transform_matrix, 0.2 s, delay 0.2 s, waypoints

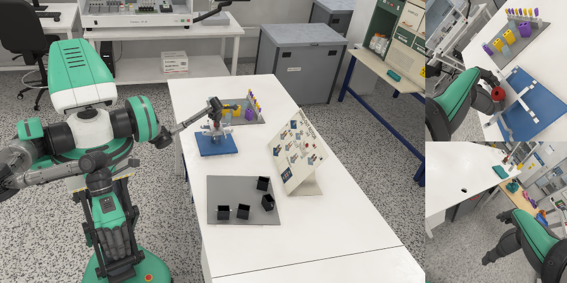R 556 -44 454, 0 0 -100, 100 0 0, 96, tips 15 -12 123, 21 106 124, 4 106 125, -13 107 122, -28 104 102. L -188 699 143, 1 1 -100, 88 -47 0, 40, tips 15 -19 124, 24 -74 125, 7 -75 125, -10 -40 65, -22 -39 58. Base. Camera 1168 -127 1245, -68 40 -61, 48 88 5
right matrix: 0.000 1.000 0.003 0.556 1.000 0.000 0.000 -0.044 0.000 0.003 -1.000 0.454; gripper: 0.096; thumb: 0.015 -0.012 0.123; index: 0.021 0.106 0.124; middle: 0.004 0.106 0.125; ring: -0.013 0.107 0.122; little: -0.028 0.104 0.102
left matrix: 0.468 0.884 0.006 -0.188 0.884 -0.468 0.007 0.699 0.009 0.002 -1.000 0.143; gripper: 0.040; thumb: 0.015 -0.019 0.124; index: 0.024 -0.074 0.125; middle: 0.007 -0.075 0.125; ring: -0.010 -0.040 0.065; little: -0.022 -0.039 0.058
base: 0.000 0.000 0.000

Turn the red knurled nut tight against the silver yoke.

right matrix: 0.000 1.000 -0.001 0.555 1.000 0.000 0.000 -0.043 0.000 -0.001 -1.000 0.454
left matrix: 0.282 0.959 -0.008 -0.187 0.959 -0.283 -0.007 0.699 -0.009 -0.005 -1.000 0.142; ring: -0.010 -0.041 0.065; little: -0.021 -0.039 0.060
base: 0.000 0.000 -0.001
